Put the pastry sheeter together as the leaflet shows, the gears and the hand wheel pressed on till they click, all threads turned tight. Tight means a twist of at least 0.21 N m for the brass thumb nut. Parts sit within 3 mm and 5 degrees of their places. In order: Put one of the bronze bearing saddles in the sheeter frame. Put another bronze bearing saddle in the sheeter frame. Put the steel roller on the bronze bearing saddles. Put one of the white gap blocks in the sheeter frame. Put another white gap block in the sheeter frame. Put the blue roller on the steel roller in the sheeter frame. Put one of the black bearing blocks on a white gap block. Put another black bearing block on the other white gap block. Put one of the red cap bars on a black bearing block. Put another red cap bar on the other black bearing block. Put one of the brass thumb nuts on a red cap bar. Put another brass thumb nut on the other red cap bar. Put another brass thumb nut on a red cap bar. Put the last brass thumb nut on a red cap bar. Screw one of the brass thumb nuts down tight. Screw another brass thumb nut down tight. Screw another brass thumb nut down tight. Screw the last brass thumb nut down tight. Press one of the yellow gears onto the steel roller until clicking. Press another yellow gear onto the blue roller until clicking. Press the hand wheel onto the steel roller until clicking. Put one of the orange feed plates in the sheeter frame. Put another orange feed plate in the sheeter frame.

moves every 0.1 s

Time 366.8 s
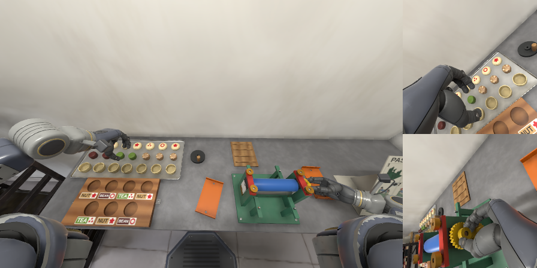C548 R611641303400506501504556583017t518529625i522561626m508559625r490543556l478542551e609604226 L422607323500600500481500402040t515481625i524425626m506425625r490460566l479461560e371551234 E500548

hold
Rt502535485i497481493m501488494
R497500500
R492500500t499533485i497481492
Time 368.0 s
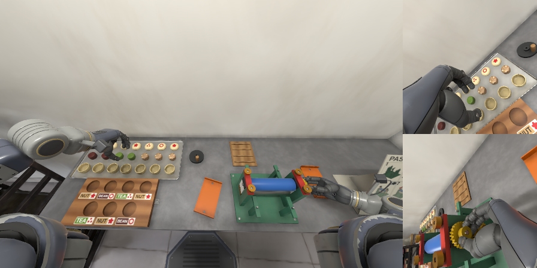C548 R606642303400505503506556583014t520530624i525562626m505557624r490543556l478542551e605605223 L421607324500600500481500402040t515481625i524425626m506425625r490460566l479461560e368552234 E500548

hold
hold
hold
R485499502
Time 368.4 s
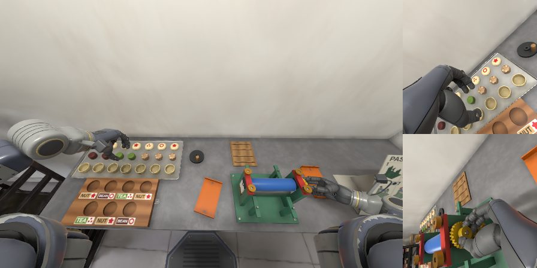C548 R606642303400505503505556583014t520530624i525561626m505557624r490543556l478542551e605605223 L421607324500600500481500402040t515481625i524425626m506425625r490460566l479461560e368552234 E500548

R494499502
R501499501
R507499501
R507499502
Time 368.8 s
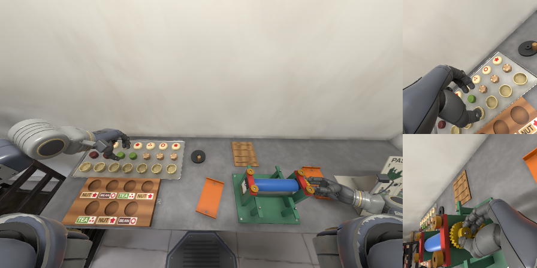C548 R611641302400505501504556583014t519530624i524561626m505557625r490543556l478542551e610604226 L422607323500600500481500402040t515481625i524425626m506425625r490460566l479461560e372552234 E500548

hold
hold
hold
Rt500526490i497486495m500489494
